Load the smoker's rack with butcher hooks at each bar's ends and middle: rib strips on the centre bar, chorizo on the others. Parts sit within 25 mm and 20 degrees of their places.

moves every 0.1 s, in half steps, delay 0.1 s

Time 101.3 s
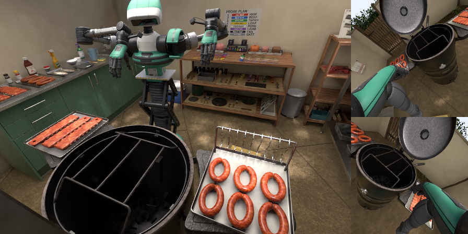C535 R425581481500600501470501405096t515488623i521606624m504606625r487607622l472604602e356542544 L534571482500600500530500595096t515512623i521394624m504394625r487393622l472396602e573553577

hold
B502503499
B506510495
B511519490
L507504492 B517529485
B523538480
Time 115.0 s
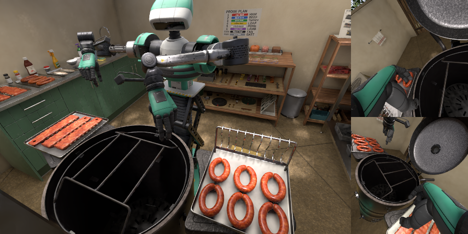C535 R396584453510599498505498400033t515510625i515575626m506543575r491540566l479539560e375566556 L484594362499600499459500591049t515486624i524423626m506420625r490460566l478461559e554547417

R392524470498526489500t500509500i500494500 L597524451497484499500t500498500i500503500m500505500e554520510
R394524469498526489500t500510500i500494500 L598524453498486501500t500497500m500503500e550518510
R395524470498526489500t500512500 L598524453498486501500i500502500m500502500
R395524470497524490500t500503499i500495499 L598524453498486501500t501489498i499506499m500505499r500499498l501499499
R395524470497524490500t501514496i502485495m500500498r500500498l500500498 L598524453498484501500t500499500i500501500m500501500r500499500l501500500
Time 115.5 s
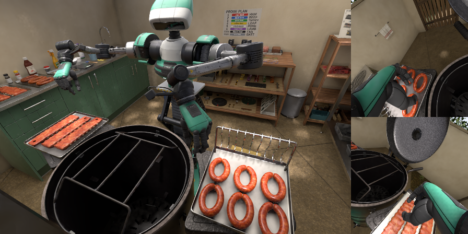C535 R368590445520598494483498402013t515525625i515563626m506543574r491540566l479539560e375569551 L509600349498600498447501585033t515478624i524430626m506429625r490460566l478461559e568552420

R395524470497526488500t500504500i500500499m500501500r499500500l500500499 L596524454498484501500t500501500i500498500
R397524469498526489500t500508498i501495498m500500499r500500499 L596524454498486501500t499504501r500500501l500500501
R401522469497524490500t501514495i502489495m500500497r500500498l500500498 L598524453497486499500e521510509
R411518473498522492500t499499501i499505502m500500501r500500501l500500501 L597524451497486499500e516508507
R433514481499516494500t500501500i500503501m500500501r499500500l500500501 L595522452498486501500e509508504
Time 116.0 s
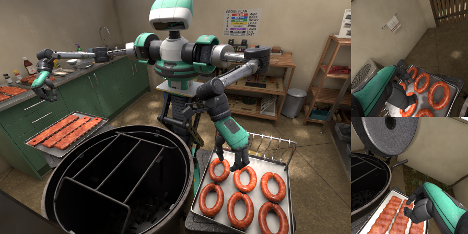C535 R342597437529595488462500408000t516537622i517552622m506544573r490540565l479539559e375571537 L534607337498600497436501577031t515476624i524430625m506431625r490459566l479461560e576557423

R458508487498510497500t499494503i498510504m500500502r500500502 L596526454498486501500e505510501
R481502490i499505501 L587532459498486501500
R494498497i499505501 L573544467497488499500
R499498498501502502500 L549562477497492499500
L527572487
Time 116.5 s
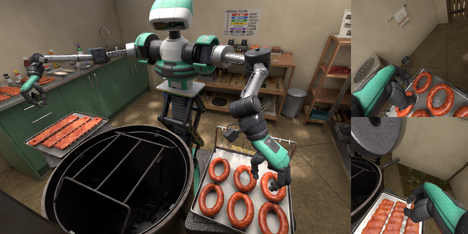C535 R331599433531594484454500411004t515533625i516560625m506544574r490540566l479539559e377570528 L557615325498600496428501569031t515477624i524430625m506431625r490459566l479461560e577560423

L510562494
L503542498
L498520501
L499506503
hold
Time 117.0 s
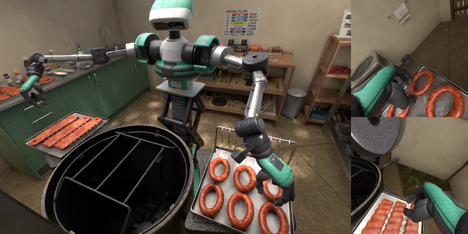C535 R331599433530594485453500411005t515533625i516561625m506544574r490540566l479539559e377570528 L561628323498600495427502568031t515477624i524430625m506431625r490459566l479461560e576564421

R501500502
hold
hold
L497514495500498500500
L496532489
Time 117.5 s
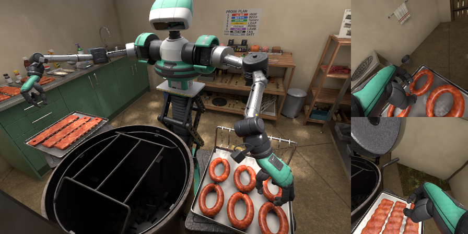C535 R331599433530594484453500412005t515533625i516561625m506544574r490540566l479539559e377570529 L561629323498600495427502568031t515477624i524430625m506431625r490460566l479461560e576564422

L495552484
L499560482
L503552485500498500500
L507538489
L508526493
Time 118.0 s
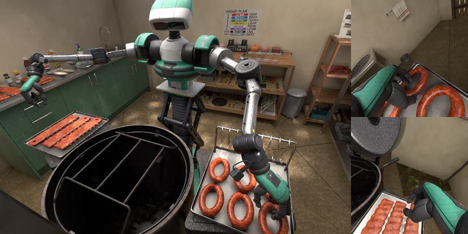C535 R331599433530594485453500411005t515533625i516561625m506544574r490540566l479539559e377570529 L561641319498600496426502567031t515477624i524430625m506431625r490460566l479461560e568570418

L507520496
L503512498
hold
Lm500499500
Lt500496500i500503500m500502500
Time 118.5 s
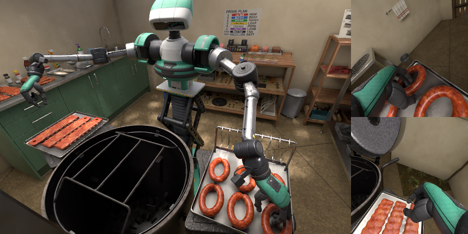C535 R331599433530594484453500411005t515533625i516561625m506544574r490540566l479539559e377570529 L562645318498600495426502567031t515477625i524430625m506431625r490459566l479461560e566572417

Lt500494500i500505500m500505500
L500500500t500494500i500505500
Lt500495500i500506500m500505500
Lt500501500i500506500m500505500
Lt500497499i500502499m500501499
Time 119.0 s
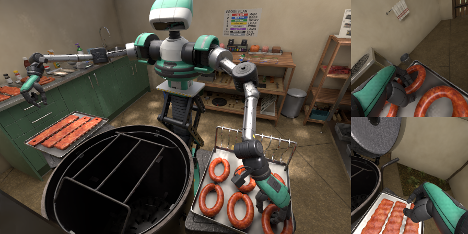C535 R331599433530594484453500411005t515533625i516561625m506544574r490540566l479539559e377570529 L562645318498600495426502567022t515472625i524435626m506436626r490460566l479461560e566572417

Lt501489497i499504498m500503498r500500498l500500498
Lt502481495i499505498m500505498r500500497l501500497
Lt502481494i499507498m500507497
Li499508498m500508497r500500497l501499497
Lt502483495r500500497
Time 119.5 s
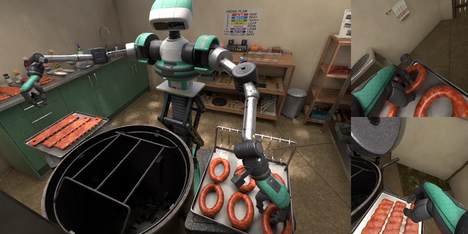C535 R331599433530594485453500411005t515533625i516561625m506544574r490540566l479539559e377570529 L562645318498600495426502567019t515470624i524436625m506436625r490460564l479461557e566572417

Li499509497l500500498
Lr500500497l500500498
L501498502e500492500
L501488502r500499497l500499498
L500472500
L501448502
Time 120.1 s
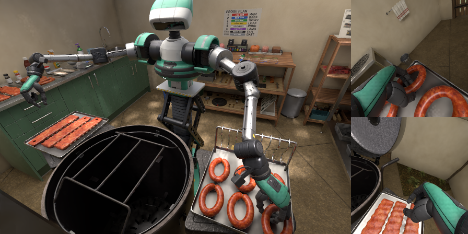C535 R331599433530594485453500411005t515533625i516561625m506544574r490540566l479539559e377570529 L562645318498600495426502567019t515470624i524436625m507436625r490460559l479460553e566571417

L498424504500502500500r500499498l500499498
L493404504498506501500
L484396509498510504500
Re500502500 L472398516494520506500m499509497r499499499e549464525
L457406522492532509500e556472533
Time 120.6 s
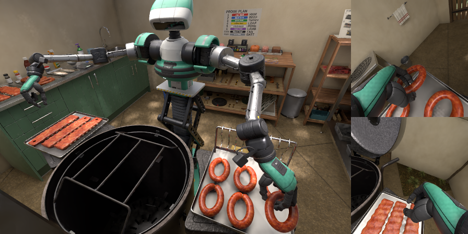C535 R331599433530594485453500411005t515533625i516561625m506544574r490540566l479539559e377570529 L560625319497600494428502569019t515470624i524436625m507436625r490458557l478458551e573564420

L444414530489544513500e561486538
L432418534486550515500e557494539
L426420536484552516500
L426424536484554516500
L435430531486548515500
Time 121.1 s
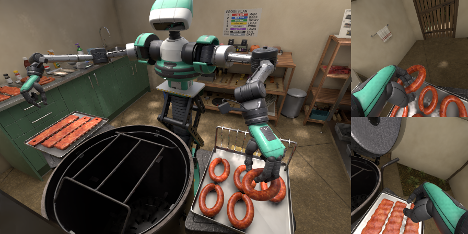C535 R331599433530594485454500411005t515533625i516561625m506544574r490540566l479539559e377570528 L545603327483598488458504591019t515470624i524436625m506436625r490458556l478458551e587560429

L445442525489540513500
L462460518494528510500
L476474511497518506500
L490488506498508504500
hold
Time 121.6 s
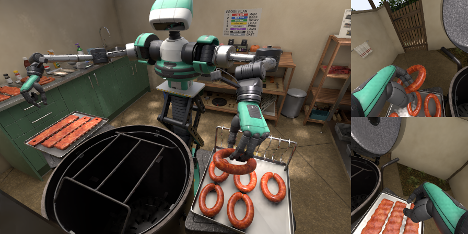C535 R331599433530594484453500411005t515533625i516561625m506544574r490540566l479539559e377570529 L532590333470594487488509599019t515470624i524436625m506436625r490458556l478458551e592561433

L500500500
hold
hold
B500500507
B499499519
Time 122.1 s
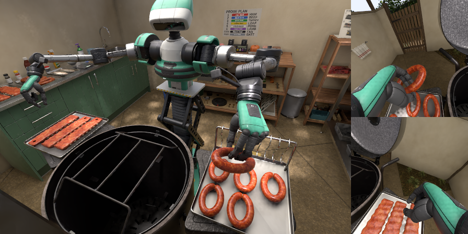C535 R331599433530594485454500411005t515533625i516561625m506544574r490540566l479539559e377570529 L531589333469594487489510599019t515470624i524436625m506436625r490458556l478458551e592561433

B498498533
B497496544
B496496556
B496495565
B496495572
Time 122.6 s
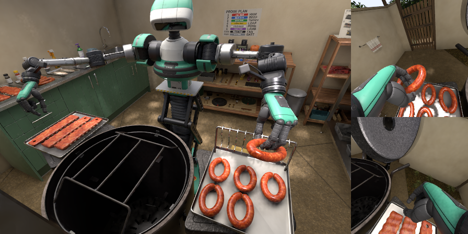C535 R346599411532594489468500405005t515533625i516561625m506544574r490540566l479539559e376570515 L559590342471594483474510596019t515470624i524436625m506436625r490458556l478458551e601561448

B496494577
B495494579
B495494578
B495494574
B496495569
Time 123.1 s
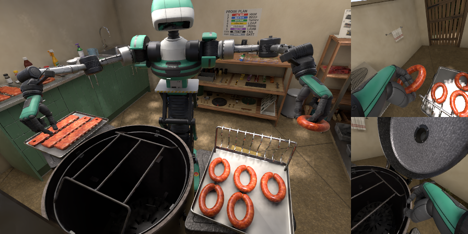C535 R380599377534594499495501400005t515533625i516561625m506544574r490540566l479539559e380570485 L604590369477594475448510585019t515470624i524436625m506436625r490458556l478458551e615561482

B496495560
B497496550
B498497538
B499499524
B499499511
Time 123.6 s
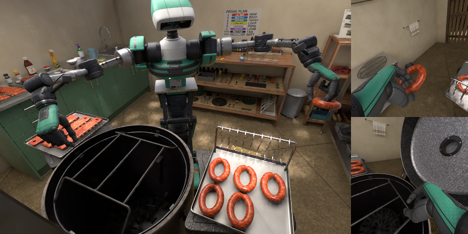C535 R407599361534594505513500401005t515533625i516561625m506544574r490540566l479539559e388570465 L628589394482594471434510574019t515470624i524436625m506436625r490458556l478458551e619561510

B500500510
B500502521
B500503536
B500503550
B500504561
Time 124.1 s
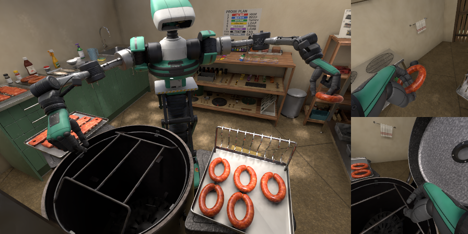C535 R421599354533594508522500402005t515533625i516561625m506544574r490540566l479539559e394570458 L639589406485594470428510568019t515470624i524436625m506436625r490458556l478458551e621561520

B500505569
B500505573
B500505574
B500505570
B500505563
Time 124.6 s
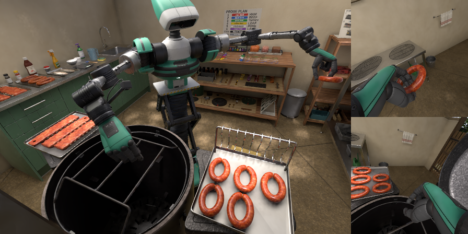C535 R475599342530594517548501412005t515533625i516561625m506544574r490540566l479539559e421570432 L670590452493594467412510546019t515470624i524436625m506436625r490458556l478458551e620561558

B500504553
B500503541
Li498508498m500509496 B500502525
B500501512
B501499512
